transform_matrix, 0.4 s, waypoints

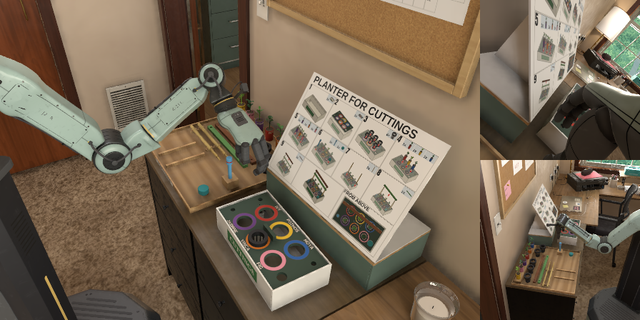R 271 -566 896, -8 -6 -100, -72 -69 10, 56, tips 20 18 149, 31 93 150, 9 94 149, -14 49 80. Base. Camera -651 -656 1604, 79 10 -60, 11 -99 -2
matrix: 0.691 -0.719 -0.076 0.271 -0.723 -0.688 -0.061 -0.566 -0.009 0.097 -0.995 0.896; gripper: 0.056; thumb: 0.020 0.018 0.149; index: 0.031 0.093 0.150; middle: 0.009 0.094 0.149; ring: -0.014 0.049 0.080
base: 0.000 0.000 0.000

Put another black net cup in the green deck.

matrix: 0.734 -0.677 -0.048 0.379 -0.679 -0.732 -0.057 -0.577 0.004 0.074 -0.997 0.879; thumb: 0.019 0.018 0.149
